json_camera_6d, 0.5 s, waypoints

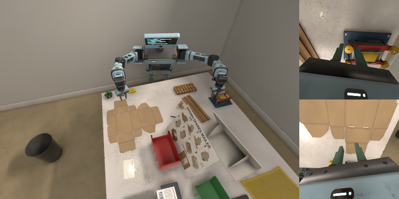R -234 -10 1284, 3 66 75, -86 40 -31, 34. L 628 -44 1377, 4 66 75, 100 -8 2, 34. Base. Camera 1107, -3 -66 -75
{"right": {"position": [-0.234, -0.010, 1.284], "rotation": [0.502, 0.638, -0.584, -0.864, 0.396, -0.311], "gripper": 0.034}, "left": {"position": [0.628, -0.044, 1.377], "rotation": [-0.069, -0.750, 0.658, 0.997, -0.075, 0.019], "gripper": 0.034}, "base": [0.000, 0.000, 0.000]}

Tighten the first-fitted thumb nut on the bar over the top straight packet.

{"right": {"position": [-0.234, -0.010, 1.284], "rotation": [0.502, 0.638, -0.584, -0.864, 0.396, -0.311], "gripper": 0.034}, "left": {"position": [0.627, -0.049, 1.371], "rotation": [-0.062, -0.750, 0.658, 0.997, -0.070, 0.014], "gripper": 0.034}, "base": [0.000, 0.000, 0.000]}
